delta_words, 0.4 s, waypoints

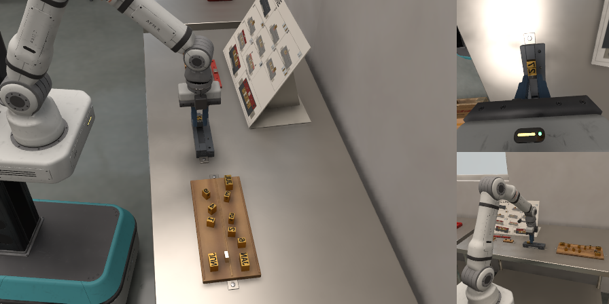R -55 900 1049, 0 100 0, 99 0 15, 17. Base. Camera 955, 2 70 72, 100 -3 0

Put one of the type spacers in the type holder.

R left 1 down 8 away 1 close 17 B500500500
